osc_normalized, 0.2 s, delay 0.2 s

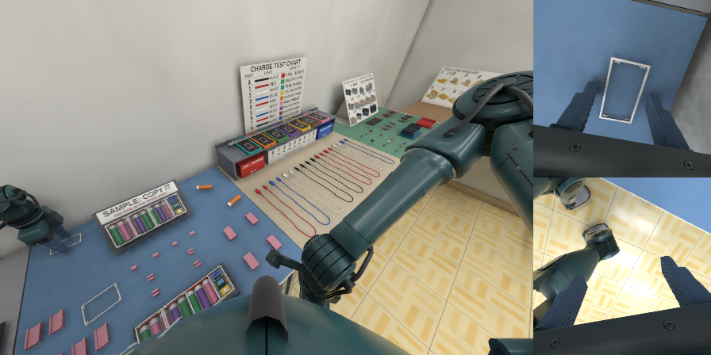R 232 -89 87, 1 1 -100, 98 -22 0, 86. L 414 670 17, 1 1 -100, 79 61 1, 57. Base. Head 0 41. Camera 113 0 562, 75 0 -66, 0 -100 0

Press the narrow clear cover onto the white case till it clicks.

[0.000, 0.000, 0.000, 0.000, 0.000, 0.000, -0.57, 0.000, 0.000, 0.002, 0.000, 0.000, 0.000, 0.30, 0.000, 0.000, 0.000, 0.000, 0.000]
